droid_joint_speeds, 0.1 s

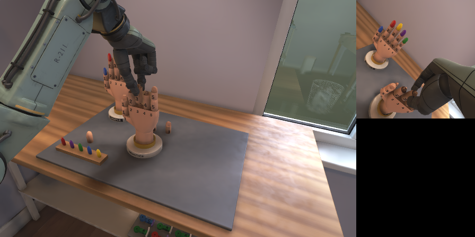R joints 13 4 134 2 -99 -19, 523 -88 973, 3 -18 -98, 100 6 2, 5, tips 22 38 148, 23 71 150, 8 54 75, -13 51 67. Torso joints 656. Base. Camera 63 -391 1206, 79 32 -52, 40 -91 6

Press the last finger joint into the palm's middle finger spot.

[0.01, -0.07, -0.02, 0.04, 0.14, -0.04, 1.00, 0.000, 0.000, 0.000, 0.000, 0.000, 0.000, 0.000, 0.000, 0.000, 0.000, 0.000, 0.000, 0.000, 0.000, 0.000, 0.00]
